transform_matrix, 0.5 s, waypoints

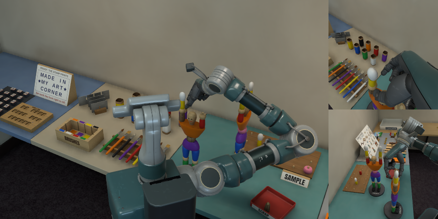R 422 -257 369, 23 44 -87, 88 -47 0, 21, tips 15 22 124, 15 72 125, 7 43 74, -10 40 66, -21 39 59. Base. Camera -730 219 1187, 78 -26 -57, -32 -95 -1
matrix: 0.411 0.882 0.232 0.422 0.766 -0.472 0.437 -0.257 0.495 -0.002 -0.869 0.369; gripper: 0.021; thumb: 0.015 0.022 0.124; index: 0.015 0.072 0.125; middle: 0.007 0.043 0.074; ring: -0.010 0.040 0.066; little: -0.021 0.039 0.059
base: 0.000 0.000 0.000

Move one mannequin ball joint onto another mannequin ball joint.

matrix: 0.411 0.882 0.232 0.428 0.766 -0.472 0.437 -0.244 0.495 -0.002 -0.869 0.347; gripper: 0.015; thumb: 0.015 0.027 0.123; index: 0.015 0.067 0.124; middle: 0.006 0.043 0.074; ring: -0.010 0.040 0.065
